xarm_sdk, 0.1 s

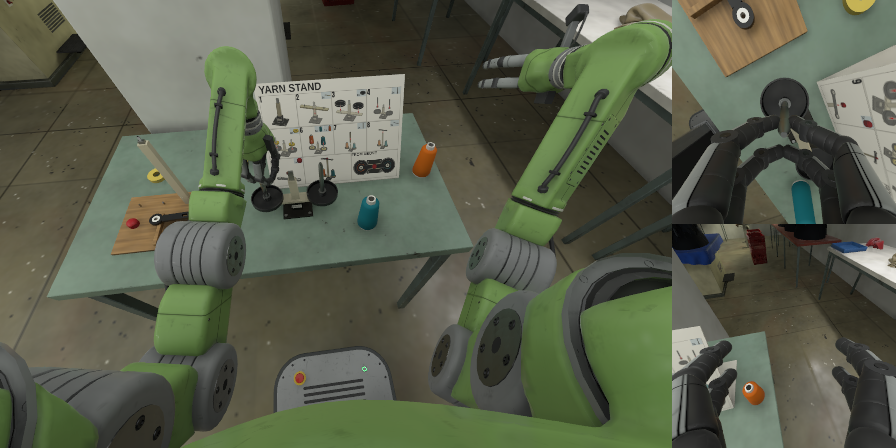R 622 -472 348, 83 -17 -53, -21 -98 -1, 116, tips 18 -66 147, 18 66 147, -18 66 146, -18 -66 147. L 574 114 161, 0 1 -100, 89 -46 0, 6, tips 19 11 146, 18 -11 146, -18 -5 143, -18 5 143. Base. Camera 103 -10 653, 53 -6 -85, -12 -99 0
right.set_servo_cartesian([621.8, -471.6, 347.7, -179.3, -58.0, -12.6])
right.set_gripper_position(782)
right.move_thumb(18.4, -66.1, 146.6)
right.move_index(18.4, 65.9, 146.6)
right.move_middle(-18.4, 65.8, 146.3)
right.move_ring(-18.4, -65.9, 146.8)
left.set_servo_cartesian([574.0, 114.3, 160.8, -179.8, -0.5, 62.5])
left.set_gripper_position(43)
left.move_thumb(18.9, 11.1, 146.1)
left.move_index(18.4, -11.3, 145.9)
left.move_middle(-18.4, -5.5, 143.0)
left.move_ring(-18.4, 5.1, 143.1)
base.move(0.0, 0.0, 0.0)

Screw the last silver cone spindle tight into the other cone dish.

right.set_servo_cartesian([621.5, -471.3, 347.8, -179.3, -58.0, -12.7])
right.set_gripper_position(785)
right.move_index(18.4, 66.1, 146.6)
right.move_middle(-18.4, 65.2, 146.6)
right.move_ring(-18.4, -65.4, 146.6)
left.set_servo_cartesian([567.6, 120.8, 162.5, -179.8, -0.5, 33.9])
left.set_gripper_position(0)
left.move_thumb(18.7, -4.9, 138.0)
left.move_index(18.4, 12.8, 133.5)
left.move_middle(-18.4, 11.4, 134.1)
left.move_ring(-18.4, -11.7, 134.1)
base.move(0.0, -0.2, 0.0)
